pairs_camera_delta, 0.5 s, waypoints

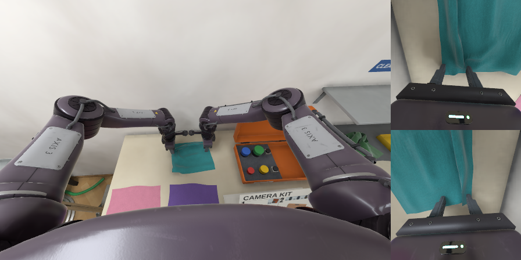R 65 100 813, 0 58 82, -6 -81 58, 50. L -139 111 805, 0 58 81, 6 81 -58, 50. Base. Head -3 54. Camera 734, 0 -58 -81

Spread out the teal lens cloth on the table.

R: position x=+1 y=-3 z=+1 rotation rx=-0.2 ry=+0.0 rz=+0.0 grip=+1 | L: position x=+0 y=-3 z=+1 rotation rx=+0.2 ry=+0.0 rz=+0.0 grip=-1 | base forward=+0 left=+0 turn_left=+0.0 | head pan=+0.1 tilt=+0.0
